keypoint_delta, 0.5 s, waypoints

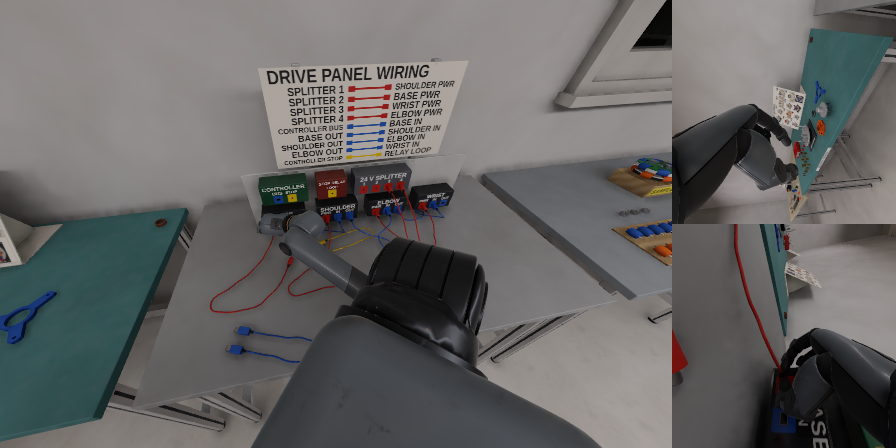R -221 555 556, -22 69 69, -97 -24 -8, 1, tips 16 34 107, 25 57 109, 6 45 64, -14 43 56. L -597 312 -204, -77 64 -4, 21 19 -96, 15, tips 17 -24 123, 25 -69 125, 6 -44 75, -13 -40 66. Base. Head -62 44. Camera 598, 0 69 72, 100 0 0

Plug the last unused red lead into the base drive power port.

R501499494505501501497499500t500497500i500502500m500500499r500500500 L499500503501501495500500504t500500500i500500500m500500499r500500500 B500500500
